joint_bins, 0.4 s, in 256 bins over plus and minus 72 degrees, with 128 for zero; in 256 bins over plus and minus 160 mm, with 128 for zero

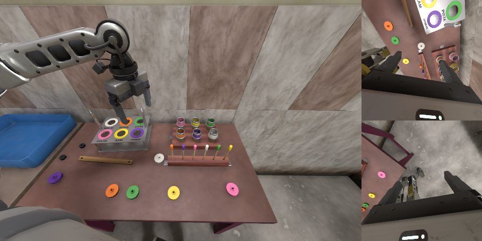R joints 105 101 -93 129 -85 101 -132, 270 -400 1053, 0 0 -100, -34 -94 0, 110. L joints 99 62 -85 115 -81 100 -50, 387 255 1087, 0 0 -100, 97 -26 0, 99. Torso joints 463. Base. Camera 120 23 1342, 70 21 -68, 28 -96 0

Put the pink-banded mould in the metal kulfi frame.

128 128 128 128 128 128 128 255 117 107 123 103 116 117 123 192 128 128 128 128
